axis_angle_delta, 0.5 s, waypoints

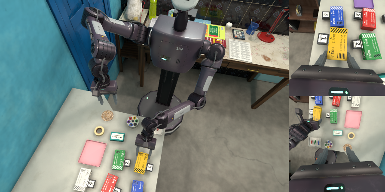R 541 -221 322, 15 13 -98, 33 -94 -7, 60. L 666 12 50, 57 6 -82, 9 -100 -1, 60. Camera 875 63 1004, -52 -16 -84, -33 94 3

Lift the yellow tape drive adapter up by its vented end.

right position: 0.2 -2.2 -1.0
left position: -3.3 -3.4 5.3; rotation: 0.46 -0.25 -0.85 20.2; gripper: 5.0
